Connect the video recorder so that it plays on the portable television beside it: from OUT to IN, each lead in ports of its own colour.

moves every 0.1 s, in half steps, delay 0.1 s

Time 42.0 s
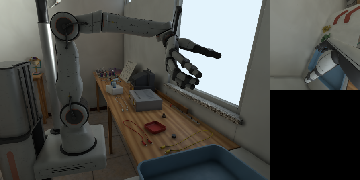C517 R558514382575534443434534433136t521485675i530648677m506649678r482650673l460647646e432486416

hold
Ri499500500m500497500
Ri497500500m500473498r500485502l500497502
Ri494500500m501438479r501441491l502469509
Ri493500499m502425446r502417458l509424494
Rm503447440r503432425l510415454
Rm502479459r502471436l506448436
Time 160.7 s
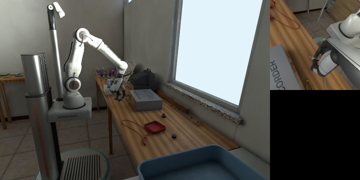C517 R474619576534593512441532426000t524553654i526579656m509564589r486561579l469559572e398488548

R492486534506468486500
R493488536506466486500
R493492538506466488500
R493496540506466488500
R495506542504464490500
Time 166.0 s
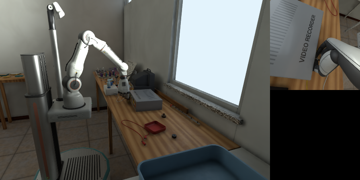C517 R487627610517588544498545411000t519554653i526579656m509564589r486561579l469559572e409493560

R498498500498488494500t507513494i503486493
R496498498498488494500t506511495i502488494
R492498498498488494500t505510495i502489494
R490500498498490494500t505510496i502489495
R490500498500494496500t504509496i502490495
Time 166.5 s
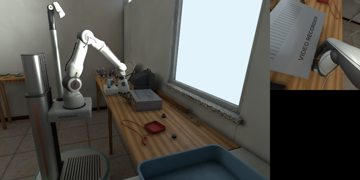C517 R486627610517588544510543410000t522553654i526579657m509565588r486561579l468559572e407492558

hold
Rt502508497i501491496
hold
R494500498498500502500m500499501l500500501
R492500498t502504497i501496497m500498504r500499502l501499502
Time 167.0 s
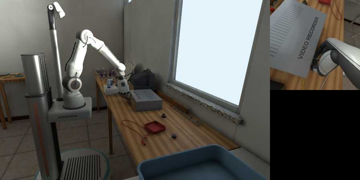C517 R486627610517588545512543411000t524553655i526579657m509564589r486561579l468559572e406491558

Rt501497499i499504499m500499508r500498506l501498504
R490500498t500492500i498509500m500499514r500495510l502497510
R490498496t499491501i498510500m500499513r500497511l501498506
R492486482502502496500t500494501
R491472464504502494500i500502500r500500503l500500502
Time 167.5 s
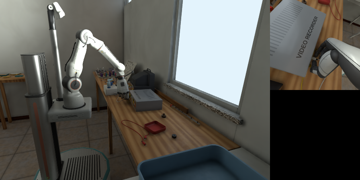C517 R484626609517588544512543410010t524544655i525590656m509562605r486557592l469556580e404491557

R493468434502504494500r500500502
R499476410500508494500l500500502
R505486398500512492500i500499500l501500502
R511492394498514492500
R513496396496514494500l501500502
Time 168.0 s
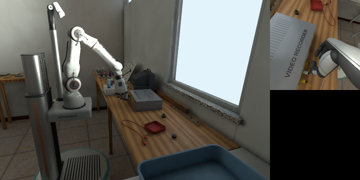C517 R485620586526586544508544410010t524544655i525589656m509562606r486557594l470556584e394487544

R515498396496516494500
R515498398494518496500
R515498398492520496500
R517500396492520498500
R519500398490520500500
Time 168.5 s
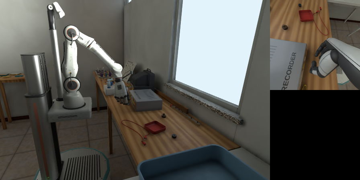C517 R489620558535586536496540409010t524544655i525589656m509562606r486557594l470556585e390486540

R519498398490520500500
R519498400488522502500
R519500400488522504500
R521500400488522506500
R521498398488524508500
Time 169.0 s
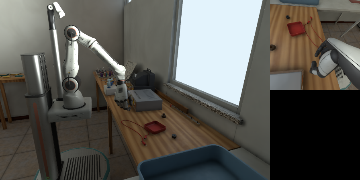C517 R495620530537590523478533408010t524544655i525589656m509562606r486557594l470556585e395487539

R521500398486524510500
R521500398486524512500
R523500400486524512500
R523498400488524514500
R523500402488526514500
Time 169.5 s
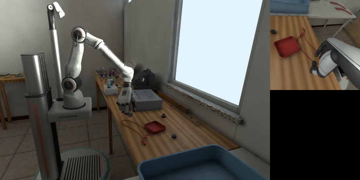C517 R500620501530595507456520413010t524544655i525589656m509562606r486557594l470556585e410490535

R523500400488526516500
R523500400490526516500
R525500400492528516500
R523502400494530514500
R523504398494532514500
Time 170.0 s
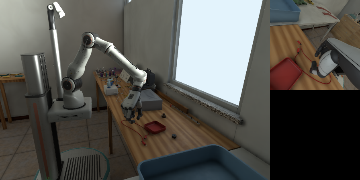C517 R505620473515599496433507426010t524544655i525589656m509562606r486557594l470556585e429500525

R521506404496530512500
R521510410496528508500
R515512424498524504500
R509518446500516504500
R506520466500510504500
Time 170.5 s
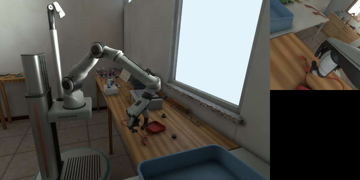C517 R509623451505600493417500444010t524544655i525589656m509562606r486557594l470556585e444515513

R504516484498506502500
hold
R498498500
R498498500
hold
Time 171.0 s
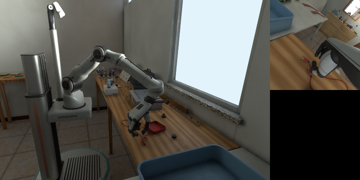C517 R509625448504600492416499446010t524544655i525589656m509562606r486557594l470556585e446518511

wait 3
R498498502
R496498504
hold
R498496502
hold
hold
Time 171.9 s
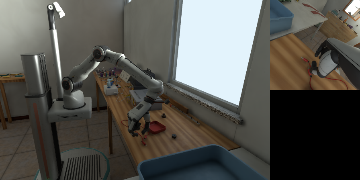C517 R509625449504600492416499446010t524544655i525589656m509562606r486557594l470556585e446517511

R504506496500502500500
R510514490500506500500
R516522484502508500500
R518524484502508498500
R516528486500506498500
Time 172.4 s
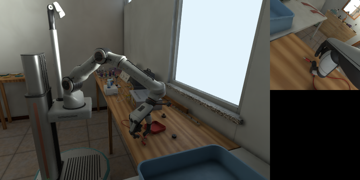C517 R512629446504600493413499450010t524544655i525589656m509562606r486557594l470556585e450524508

R510526490
R504524494
R500520498500500498500
R498516500
R498510502
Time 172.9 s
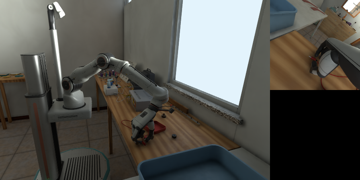C517 R515636444504600493412500452010t524544655i525589656m509562606r486557594l470556585e453529507

R498504502
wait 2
Rt500504500i500496500
R498500502
Rt500504500i500496500
Rt500503500i501496500
